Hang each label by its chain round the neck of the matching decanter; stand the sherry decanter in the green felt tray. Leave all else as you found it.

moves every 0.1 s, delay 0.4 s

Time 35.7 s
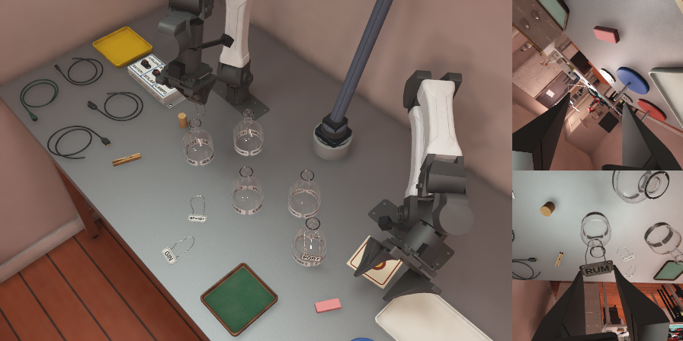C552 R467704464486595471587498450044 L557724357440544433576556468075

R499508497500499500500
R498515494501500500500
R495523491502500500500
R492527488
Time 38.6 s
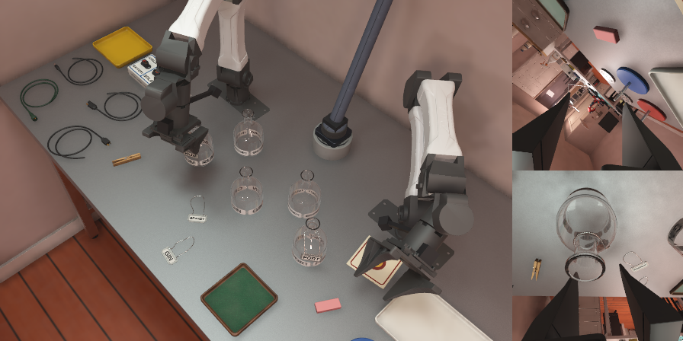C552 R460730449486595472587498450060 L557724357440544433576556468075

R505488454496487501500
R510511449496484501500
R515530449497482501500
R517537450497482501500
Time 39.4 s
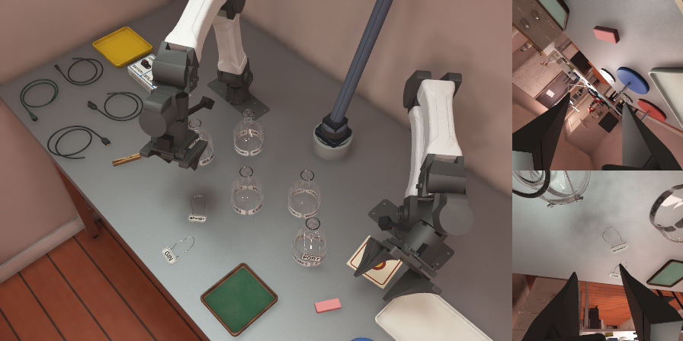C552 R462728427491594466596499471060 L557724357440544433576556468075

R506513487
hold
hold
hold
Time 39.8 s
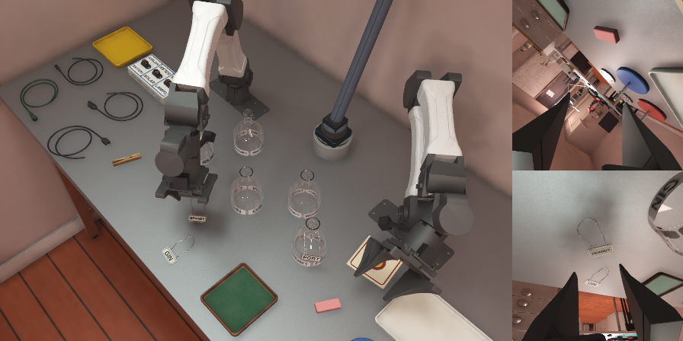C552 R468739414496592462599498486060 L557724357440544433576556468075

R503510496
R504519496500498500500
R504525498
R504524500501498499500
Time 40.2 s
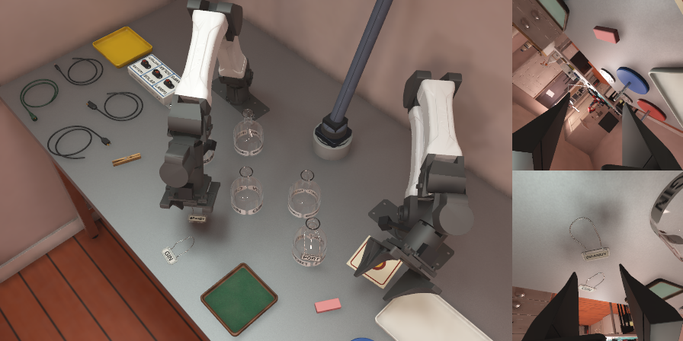C552 R469741413496593462599499488060 L557724357440544433576556468075

R503520501
R503517502
R502515502
R502514502
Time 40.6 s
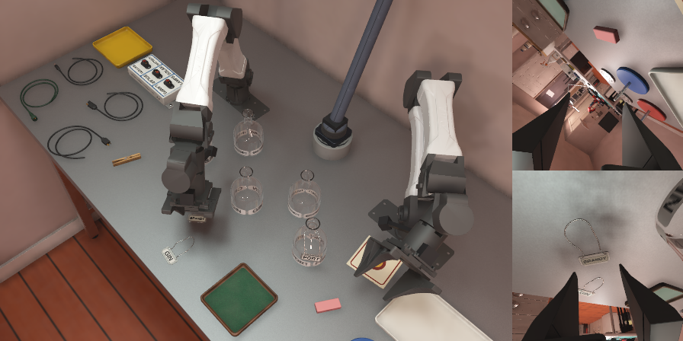C552 R469747412497592461599499488060 L557724357440544433576556468075

R503514502
R502517502501499500494
hold
R502517502502499499494
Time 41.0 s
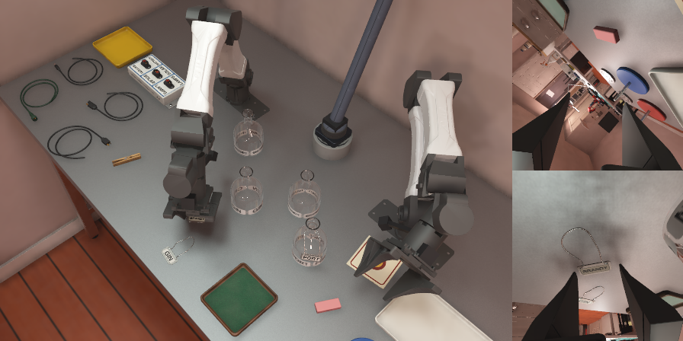C552 R469750412497592461599499489060 L557724357440544433576556468075

hold
R503517503502499499494
hold
R503518506503499499494
hold
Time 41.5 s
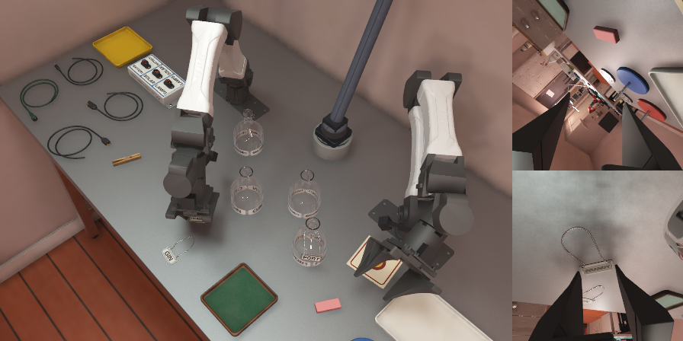C552 R469750411496592460599499488049 L557724357440544433576556468075

R503518510505499499494
hold
hold
R504502502503499499500
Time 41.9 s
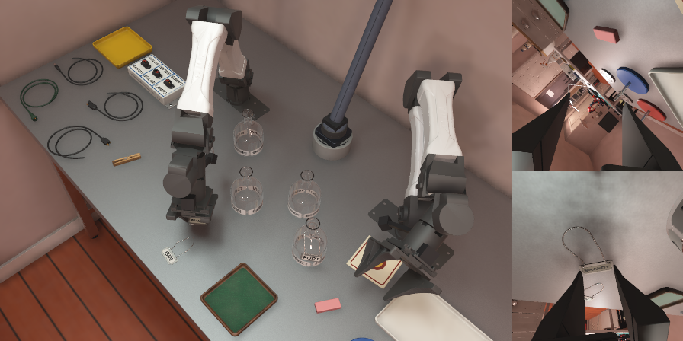C552 R469749410496590458599499489044 L557724357440544433576556468075

R506485495501499500500
R509465490500499500500
R513450486498499501500
R518442487497498501500
R524441492498497501500
R529442499498496500500
R534444503498496500500
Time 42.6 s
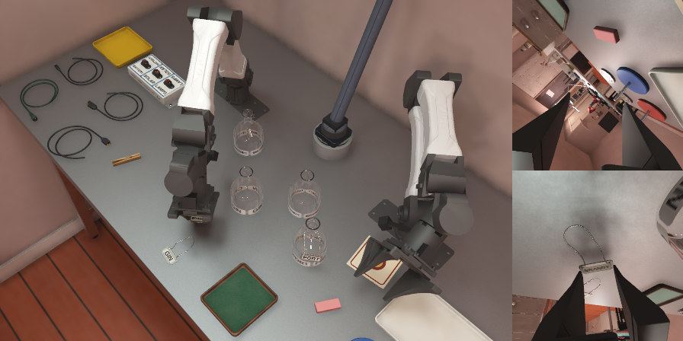C552 R471743408497591459599499490044 L557724357440544433576556468075

R538449507498496500500
R542454509498495500500
R546461512498494500500
R549466515499494500500
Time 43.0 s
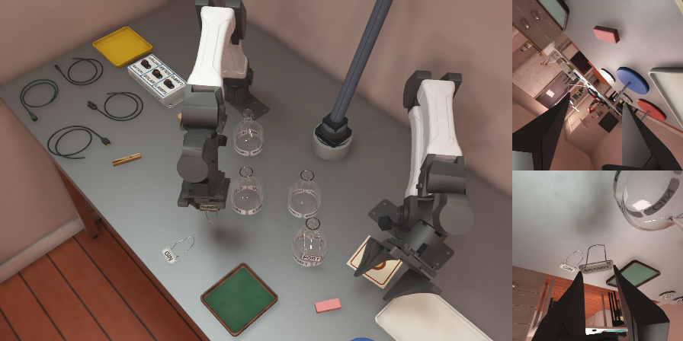C552 R480725406499591459600499494044 L557724357440544433576556468075

R552471517499494500500
R552474519498493500500
R552478522498493500500
R550481524499493500500
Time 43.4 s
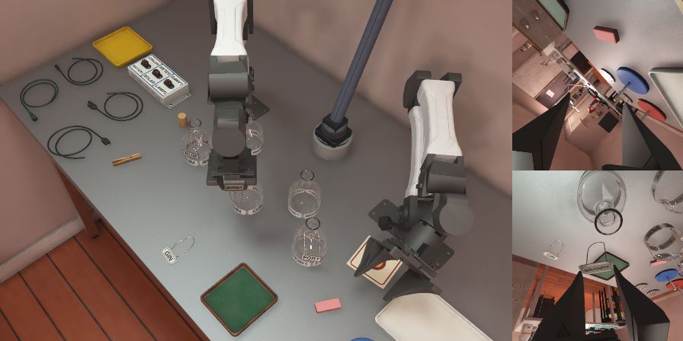C552 R496712410502591459600498502044 L557724357440544433576556468075

R545486526499493500500
R538491526499494500500
R528497521499496500500
R517502513499498500500
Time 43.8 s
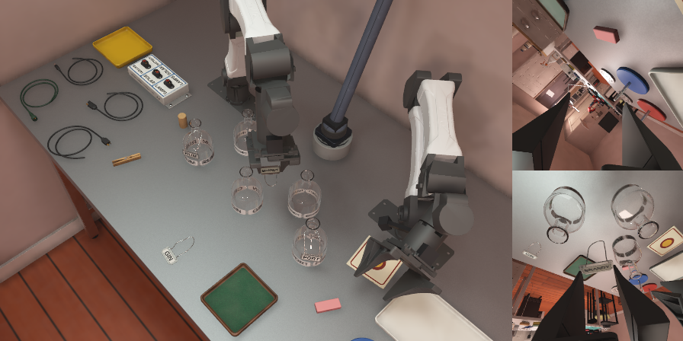C552 R516706417506592461599498511044 L557724357440544433576556468075

R509503506498499500500
R504501502
hold
hold
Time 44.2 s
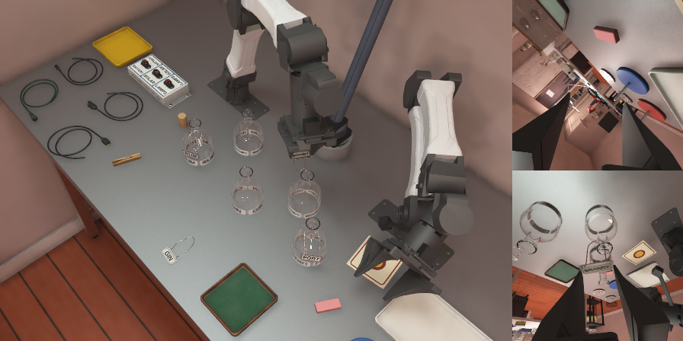C552 R529704424509592462598498518044 L557724357440544433576556468075

hold
hold
hold
hold
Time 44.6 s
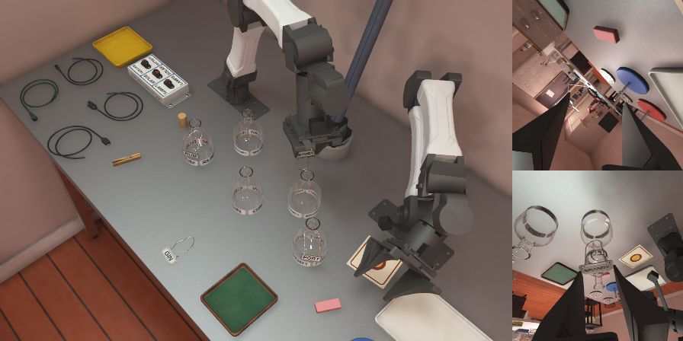C552 R531706425509592462598498519044 L557724357440544433576556468075

hold
hold
hold
hold
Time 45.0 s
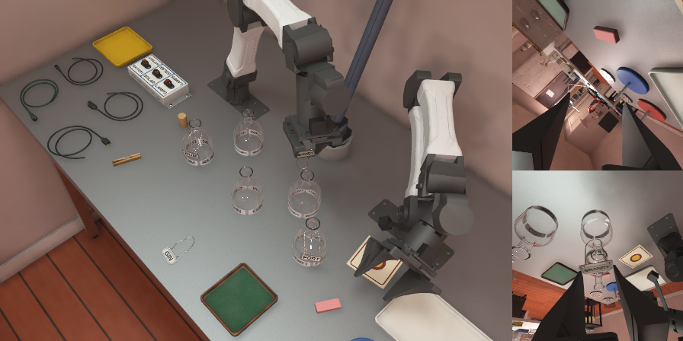C552 R531706425509592462598498519044 L557724357440544433576556468075

hold
hold
hold
hold
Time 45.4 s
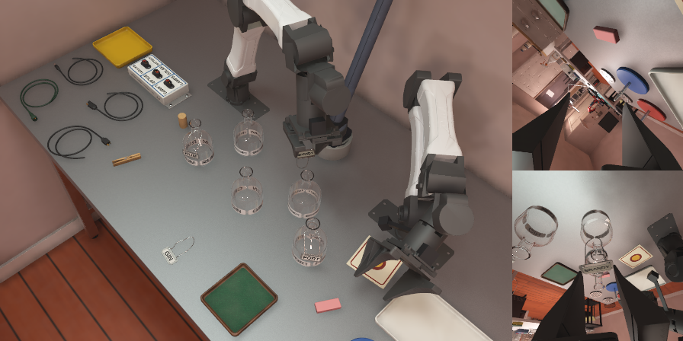C552 R531706425509592462598498519044 L557724357440544433576556468075

hold
hold
hold
hold
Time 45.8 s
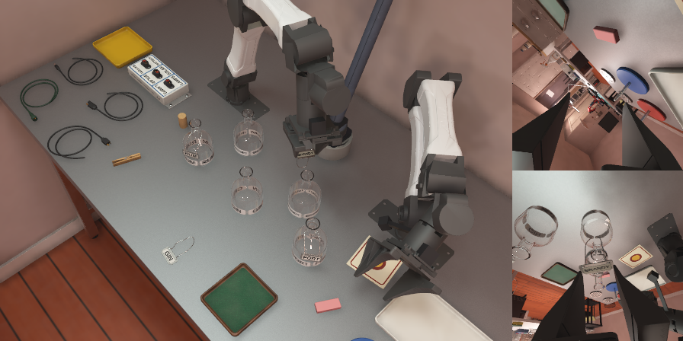C552 R531706425509592462598498519044 L557724357440544433576556468075

hold
hold
hold
hold
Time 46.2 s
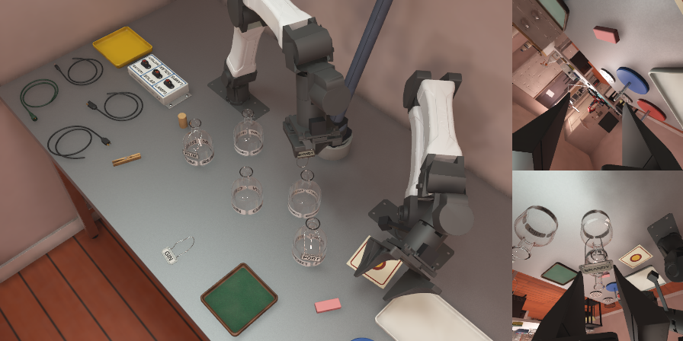C552 R531706425509592462598498519044 L557724357440544433576556468075

hold
hold
hold
R502508495499500499500
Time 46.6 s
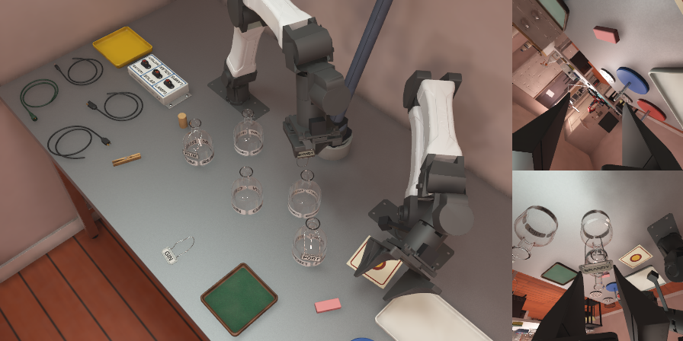C552 R531706425509592462598498519044 L557724357440544433576556468075

R503519490500499499500
R506520481500499499500
R507516473
R507514469
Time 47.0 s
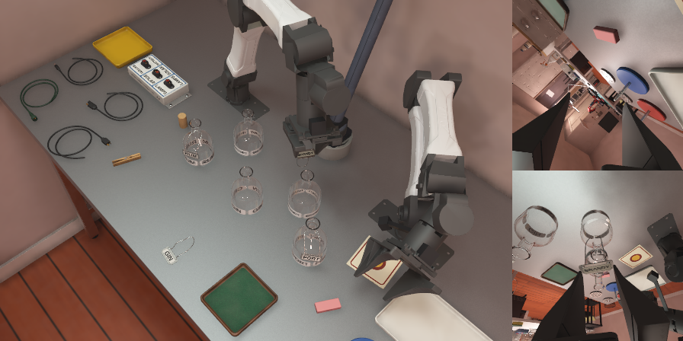C552 R531706425509592462598498519044 L557724357440544433576556468075

R506513469501500500500
R505518475
R503524480
R502525487499500499500
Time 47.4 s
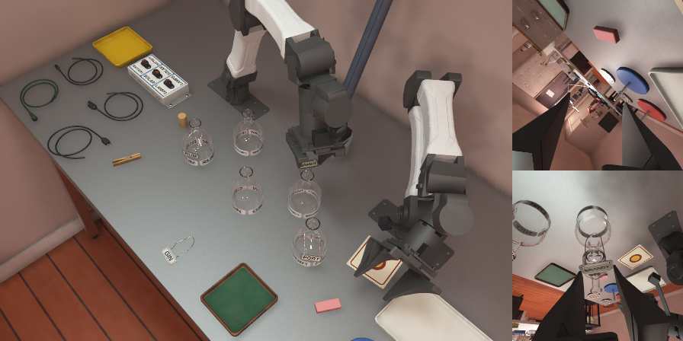C552 R533712419511592461598497520044 L557724357440544433576556468075

R502524491
R500526497
R499521500500499500500
R500514500
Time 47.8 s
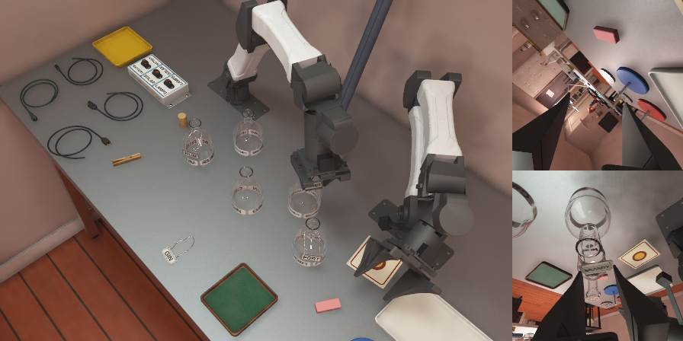C552 R535718410510592461598497519044 L557724357440544433576556468075

hold
hold
hold
R500497499499500499516
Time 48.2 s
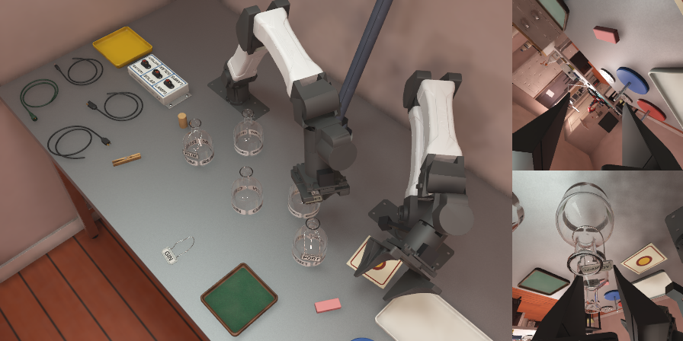C552 R535727409510591461598497520044 L557724357440544433576556468075

hold
R500497499
hold
hold
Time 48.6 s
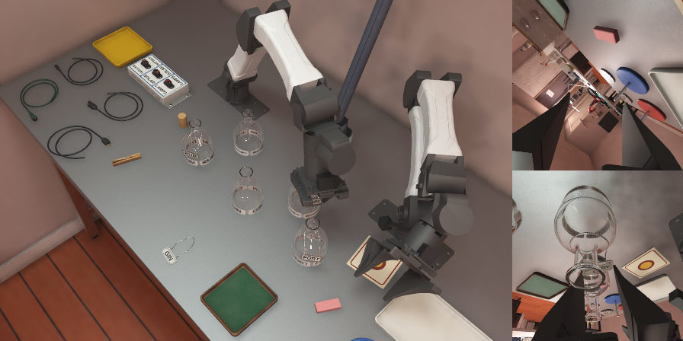C552 R535728409510592461598497519053 L557724357440544433576556468075

hold
R499491496500500499500 L495493498503501499485
R495484492501501500500 L489485497506504497500
R483475487501503500500 L479475493509507494500
R468473485501506500500 L470469490511509492500
R451480488500510500500 L459470488511511489500
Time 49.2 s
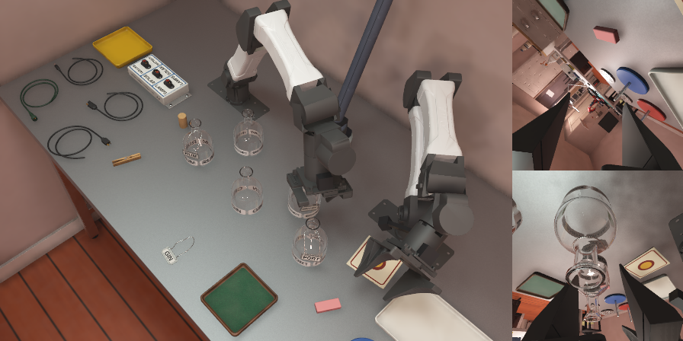C552 R535728409510592461598497519060 L557724357440544433576556468075

R442489492500512500500 L453476488510512487500
R438496499501512500500 L447487491510513485500
R437496505500512499500 L443493495509513485500
R438492510499512499500 L440499500507512485500
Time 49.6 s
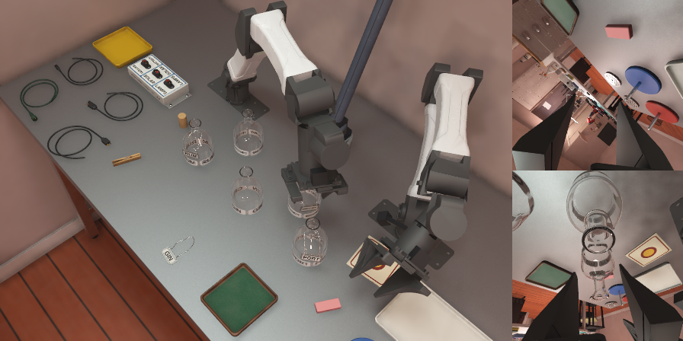C552 R527718404508591460599497514060 L548715354438556444578554467060

R438489512498513499500 L439503504504511486500
R440487518498513500500 L440508509502511486500
R443488524499512500500 L442512513501510487500
R447487531500512500500 L443515516501510487500
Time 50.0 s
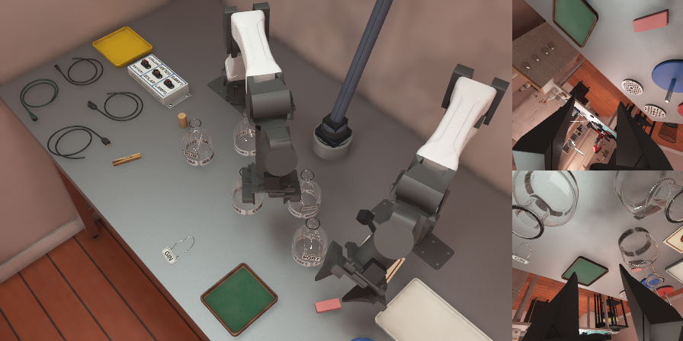C552 R504719404501592461600497497060 L528710350442571460580543459060

R449485534500513499500 L444517520500510488500
R452484538500513499500 L447519523499509489500
R453483541501513499500 L449521527498509489500
R455485543501513500500 L452523530497509489500
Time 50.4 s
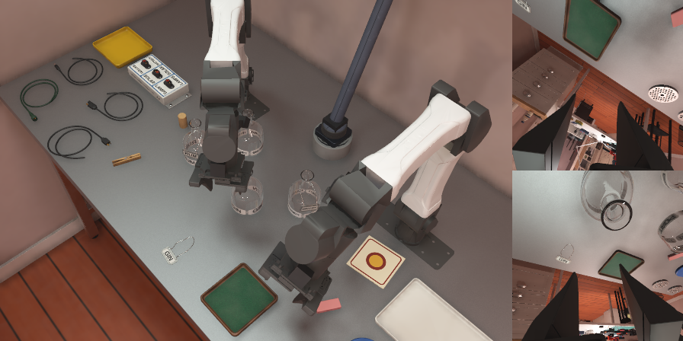C552 R482715410494592461598498480060 L505713352449580469580531449060

R456486543501514500500 L454524532497510490500
R455489545500515499500 L456527536497510491500
R455491544500516499500 L458528538496509491500
R456494545501516499500 L461531541496509492500
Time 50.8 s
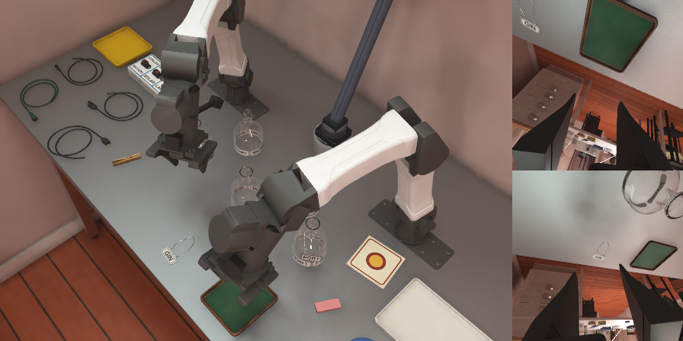C552 R462710423487592463593498463060 L485719360456586473576519438060

R457495544501516499500 L463532542496510492500
R459495543500516499500 L468532540496510493500
R463495539500515500500 L472530536497510493500
R472496531500512500500 L480526528498509494500
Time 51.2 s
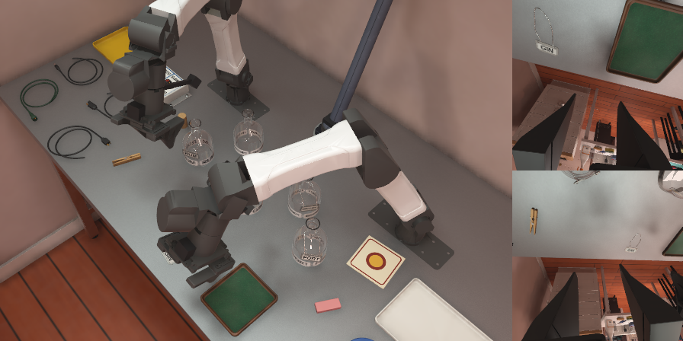C552 R444706438480592467583498444060 L468728373462589474569509428060

R481497522500508500500 L486521520499507496500
R490496513 L494513513499505497500
hold
R500496502499500500500 L501506502
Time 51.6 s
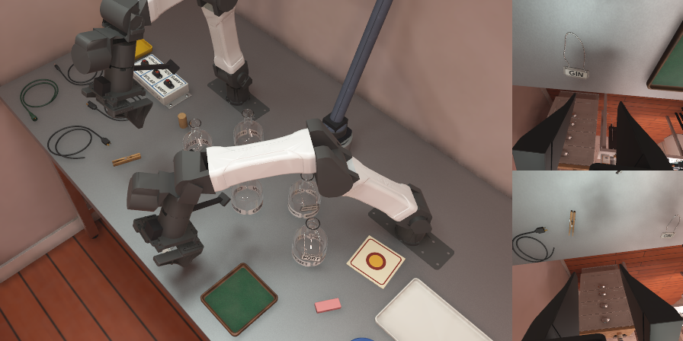C552 R428705452473592472570499428060 L455738387464590475560502420060

hold
hold
L498511502500498500500
L495517503500495502500
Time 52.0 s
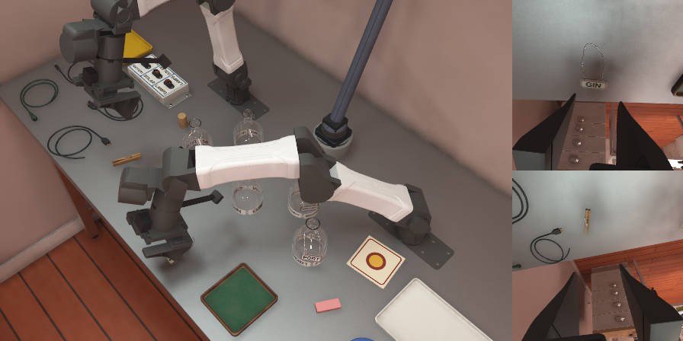C552 R424705456472593474566499425060 L453741391464590476556501417060

L494521503500493503500
L495517503500494503500
L495509502500496504500
L495505501
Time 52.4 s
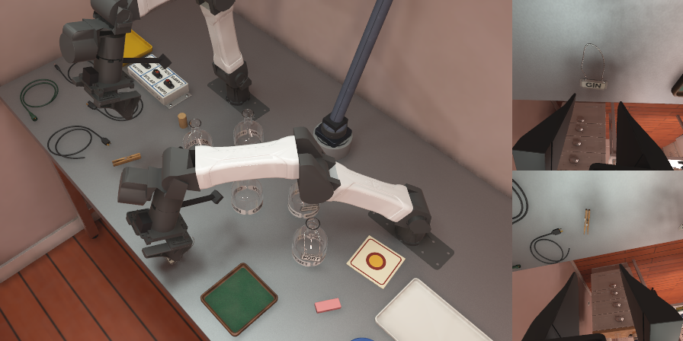C552 R424705456472593474566499425060 L452741391464590476558502418060

L497504502
L497507502
L497510501
L497513502499499501494
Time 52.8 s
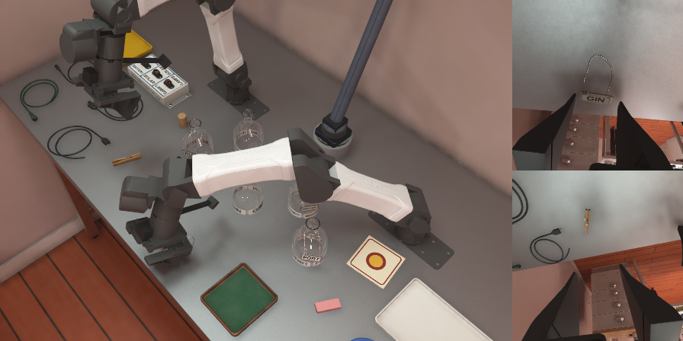C552 R424705456472592474566499425060 L451748391463589474563503422060

hold
L498512500499499501494
hold
L498513501500499500494
